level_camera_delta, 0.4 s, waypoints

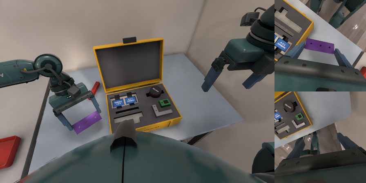R 246 234 216, 1 100 0, 100 -1 8, 110. L -195 397 200, 26 90 -33, -78 0 -62, 99. Base. Head -5 50. Camera 507, 0 77 64, 100 0 0

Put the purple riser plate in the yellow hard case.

R500500500 L565487520545519529489 B500500500
